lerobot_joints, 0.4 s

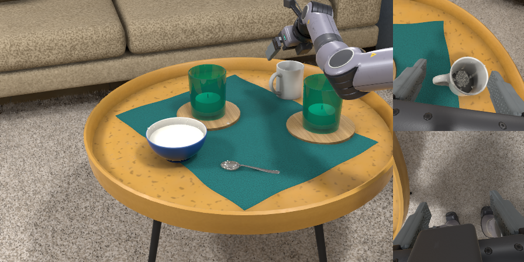R joints 95 5 -101 78 -83 80 -108, 454 7 570, 0 0 -100, 0 -100 0, 94. L joints 60 35 -48 62 40 -55 -155, 703 364 569, 71 6 -70, 9 -100 0, 94. Torso joints 24. Camera -607 935 1135, 84 -19 -50, -25 -97 -4
{"right_j1.pos": 94.9, "right_j2.pos": 4.9, "right_j3.pos": -101.5, "right_j4.pos": 78.0, "right_j5.pos": -82.8, "right_j6.pos": 80.3, "right_j7.pos": -108.0, "right_grip.pos": 100, "left_j1.pos": 59.8, "left_j2.pos": 35.3, "left_j3.pos": -47.8, "left_j4.pos": 61.9, "left_j5.pos": 40.0, "left_j6.pos": -55.1, "left_j7.pos": -155.2, "left_grip.pos": 100, "t1.pos": 23.7}

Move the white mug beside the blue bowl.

{"right_j1.pos": 94.9, "right_j2.pos": 4.9, "right_j3.pos": -101.5, "right_j4.pos": 78.0, "right_j5.pos": -82.8, "right_j6.pos": 80.3, "right_j7.pos": -108.0, "right_grip.pos": 100, "left_j1.pos": 63.4, "left_j2.pos": 26.6, "left_j3.pos": -48.7, "left_j4.pos": 43.6, "left_j5.pos": 46.9, "left_j6.pos": -45.5, "left_j7.pos": -170.8, "left_grip.pos": 100, "t1.pos": 23.7}
